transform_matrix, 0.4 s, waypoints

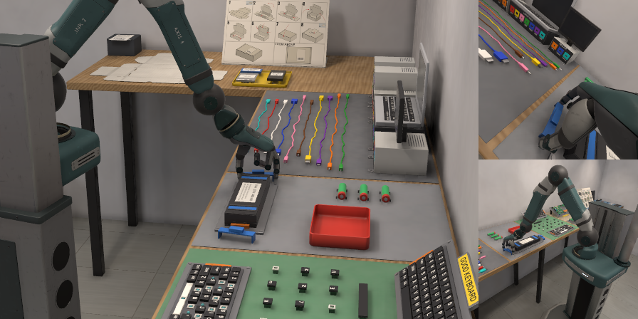R 332 -416 18, 12 4 -99, 36 -93 1, 47, tips 15 5 125, 15 89 125, 7 45 63. Base. Camera -1256 -999 681, 87 35 -35, 37 -93 0
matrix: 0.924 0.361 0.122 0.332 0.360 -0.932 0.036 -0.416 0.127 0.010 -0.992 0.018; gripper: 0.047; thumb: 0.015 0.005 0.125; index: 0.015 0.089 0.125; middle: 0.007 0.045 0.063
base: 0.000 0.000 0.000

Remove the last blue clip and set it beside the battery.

matrix: 0.925 0.359 0.121 0.332 0.358 -0.933 0.034 -0.416 0.125 0.011 -0.992 0.020; gripper: 0.050; thumb: 0.015 0.002 0.125; index: 0.015 0.093 0.125
